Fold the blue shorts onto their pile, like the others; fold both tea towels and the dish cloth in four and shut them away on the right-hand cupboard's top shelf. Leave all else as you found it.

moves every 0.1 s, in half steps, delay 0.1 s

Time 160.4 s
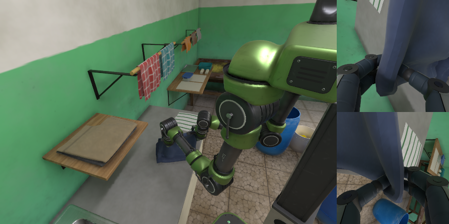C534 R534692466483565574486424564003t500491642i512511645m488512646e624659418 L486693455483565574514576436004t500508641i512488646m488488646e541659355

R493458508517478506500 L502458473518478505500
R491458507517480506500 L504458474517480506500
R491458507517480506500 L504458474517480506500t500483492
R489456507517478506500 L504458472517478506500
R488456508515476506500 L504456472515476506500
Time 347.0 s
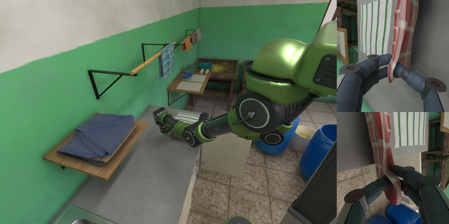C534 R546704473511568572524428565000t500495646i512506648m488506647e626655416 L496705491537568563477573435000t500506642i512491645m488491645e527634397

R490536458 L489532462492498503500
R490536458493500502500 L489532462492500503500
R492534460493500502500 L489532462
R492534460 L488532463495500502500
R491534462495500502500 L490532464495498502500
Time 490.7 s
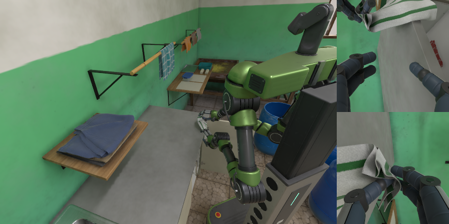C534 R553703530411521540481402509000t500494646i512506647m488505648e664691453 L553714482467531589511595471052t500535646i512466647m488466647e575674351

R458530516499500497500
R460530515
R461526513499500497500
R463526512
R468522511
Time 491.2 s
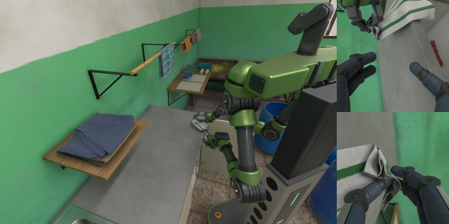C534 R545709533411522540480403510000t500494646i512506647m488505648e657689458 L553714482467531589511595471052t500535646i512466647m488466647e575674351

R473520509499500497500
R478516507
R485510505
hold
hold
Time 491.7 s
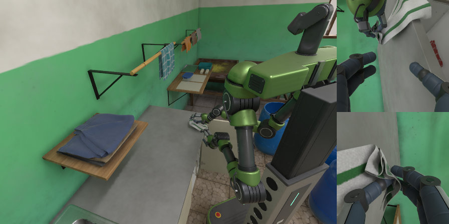C534 R538714536411524540478403510000t500494646i512506647m488505648e652687462 L553714482467531589511595471052t500535646i512466647m488466647e575674351

hold
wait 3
R505496498
hold
hold
hold
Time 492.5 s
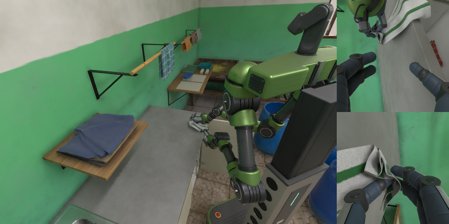C534 R538714536411524540478403510000t500494646i512506647m488505648e652687462 L553714482467531589511595471052t500535646i512466647m488466647e575674351

hold
R496502500
R490504503
R483504504501500498500
R481504506
R478506507499500497500
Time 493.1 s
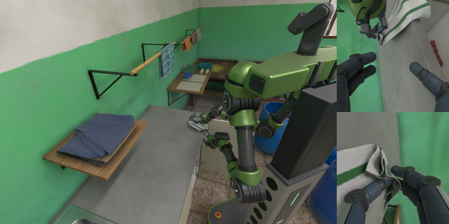C534 R537715536412524540478403510000t500494646i512506647m488505648e650686463 L553714482467531589511595471052t500535646i512466647m488466647e575674351

R478508507
R477506509499500497500
R480506507499500497500
R483506506499500497500
R485504505
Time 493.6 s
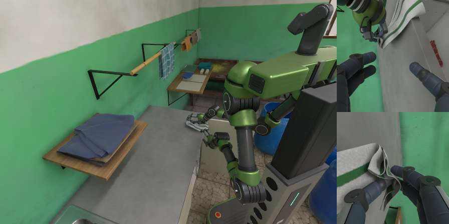C534 R531716538412526539476404511000t500494646i512506647m488505648e645684466 L553714482467531589511595471052t500535646i512466647m488466647e575674351

R492502503
hold
hold
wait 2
R505500498
R508502495499500497500
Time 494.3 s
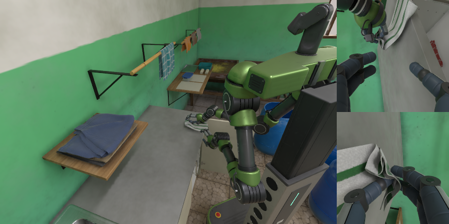C534 R530717539412527539475404512000t500494646i512506647m488505648e643683467 L553714482467531589511595471052t500535646i512466647m488466647e575674351

R513504494
R517506494499500497500
R519506494499500497500
R519506494499500497500
R517506496499500497500
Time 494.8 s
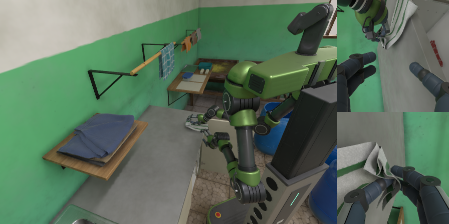C534 R532719538413529539474404512000t500494646i512506647m488505648e645684466 L553714482467531589511595471052t500535646i512466647m488466647e575674351

R515506495
hold
hold
hold
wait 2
R510496495499500497500
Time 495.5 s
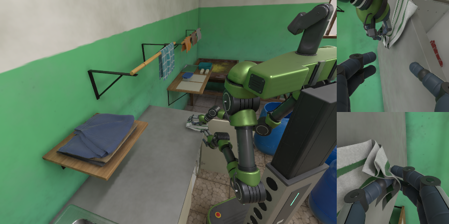C534 R534720538413530539473405513000t500494646i512506647m488505648e646685466 L553714482467531589511595471052t500535646i512466647m488466647e575674351

R520494493498500495500
R529494492497500492500
R531494491497500492500
R534494489497500492500
R536494490497500492500
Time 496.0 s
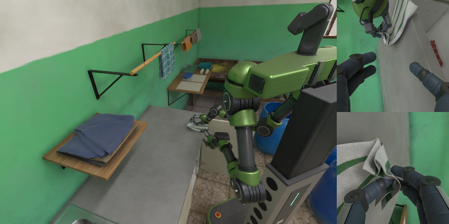C534 R539719536414535538468406515000t500494646i512506647m488505648e648685464 L553714482467531589511595471052t500535646i512466647m488466647e575674351

R538494489495500490500
R540498490495500490500
R542500490494500487500
R542500490493500485500
R540502490492500482500
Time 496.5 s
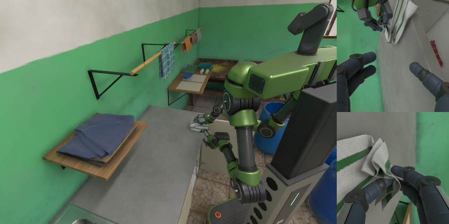C534 R547719534418543537461410518000t500494646i512506647m488505648e652687462 L553714482467531589511595471052t500535646i512466647m488466647e575674351

R538506491492500482500
R535508492492500482500
R533510493492500482500
R531512492492500482500
R526514495494500483500
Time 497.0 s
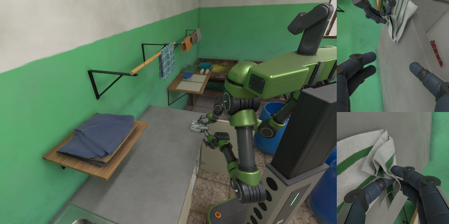C534 R554721533424555534450416523000t500494646i512506647m488505648e653687462 L553714482467531589511595471052t500535646i512466647m488466647e575674351

R523518496493500485500
R519522496493500485500
R516524497494500487500
R511522498495500490500
R508518497497500492500
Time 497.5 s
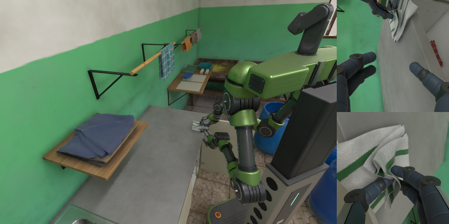C534 R559726532431566531440425527000t500494646i512506647m488505648e652687464 L553714482467531589511595471052t500535646i512466647m488466647e575674351

R505514498
R506510496
R508506497
R510502495
R513500494
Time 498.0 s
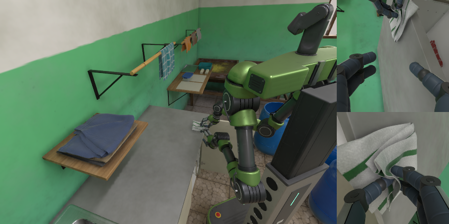C534 R560729532433568530438427528000t500494646i512506647m488505648e651687464 L553714482467531589511595471052t500535646i512466647m488466647e575674351

R515498493
R517498494
R517498494
R517498494
R515492493501500503500
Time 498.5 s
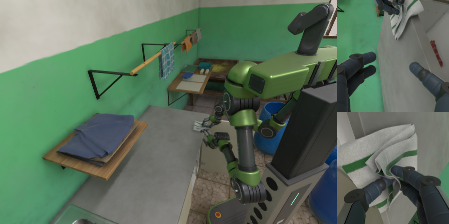C534 R563729531433568530438427528000t500494646i512506647m488505648e654687462 L553714482467531589511595471052t500535646i512466647m488466647e575674351

R511486493
R508486495501500503500
R505492498501500503500
hold
hold
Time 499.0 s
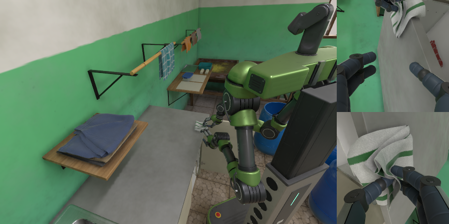C534 R565727530432567530439426528000t500494646i512506647m488505648e656688461 L553714482467531589511595471052t500535646i512466647m488466647e575674351

R501498498
hold
R505498498502498505500
R508500497503496508500
R512500496506494513500
R513500494507492515500
R515502495506492517500
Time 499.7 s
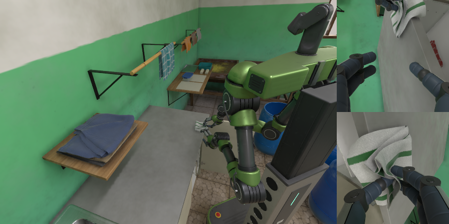C534 R566727530430564530441423526000t500494646i512506647m488505648e658689459 L553714482467531589511595471052t500535646i512466647m488466647e575674351

R515500495508492518500
R515502495507492520500
R515502495507492520500
R513504494506492519500
R512504496506492517500
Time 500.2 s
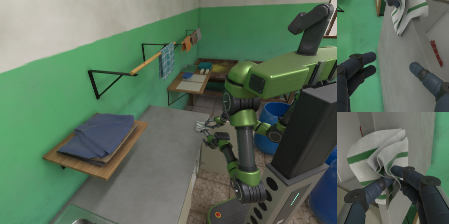C534 R568727529419551528452414518000t500494646i512506647m488505648e665691454 L553714482467531589511595471052t500535646i512466647m488466647e575674351

R512502496507492515500
R510502497506494513500
R508500497503496510500
hold
hold
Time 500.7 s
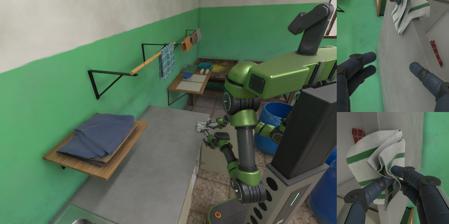C534 R570728528413541526461409512000t500494646i512506647m488505648e669691451 L553714482467531589511595471052t500535646i512466647m488466647e575674351

hold
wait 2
R501500498
R499502497
hold
R500500500
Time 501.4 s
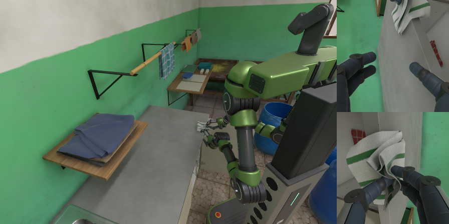C534 R570728528412540526461408512000t500494646i512506647m488505648e669692450 L553714482467531589511595471052t500535646i512466647m488466647e575674351

hold
hold
R498488499501502503500
R496478499502504505500
R494468500502504507500
R492464499503506508500
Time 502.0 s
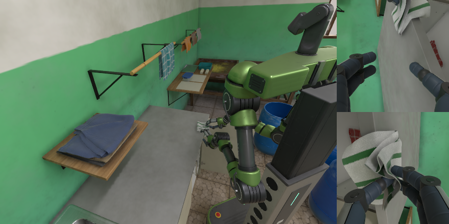C534 R570726528412539527463408512000t500494646i512506647m488505648e669692450 L553714482467531589511595471052t500535646i512466647m488466647e575674351

R489460502503506510500
R484458503503506510500
R479458505503506510500
R472460506503508510500
R466466506503508508500
